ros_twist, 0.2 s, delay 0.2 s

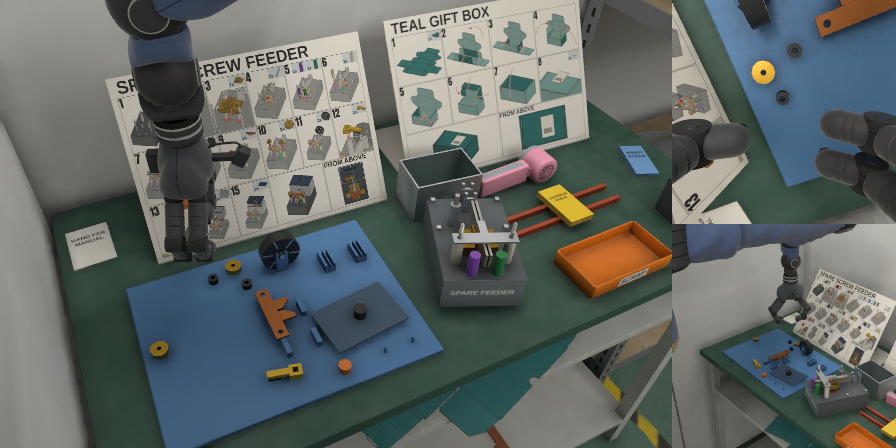R 857 -100 111, -2 0 -100, -72 69 1, 45, tips 0 -35 159, 15 33 160, -15 33 160. Base. Camera 268 198 734, 52 -51 -69, -69 -72 0

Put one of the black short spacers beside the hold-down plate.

twist: {linear: {x: 0.002, y: 0.003, z: -0.102}, angular: {x: 0.00, y: 0.00, z: 0.00}}
gripper: {position: 0.045}
thumb: {thumb_x: 0.000, thumb_y: 0.000, thumb_z: 0.000}
index: {index_x: 0.000, index_y: 0.000, index_z: 0.000}
middle: {middle_x: 0.000, middle_y: 0.000, middle_z: 0.000}
cmd_vel: {linear: {x: 0.000, y: 0.000}, angular: {z: 0.00}}
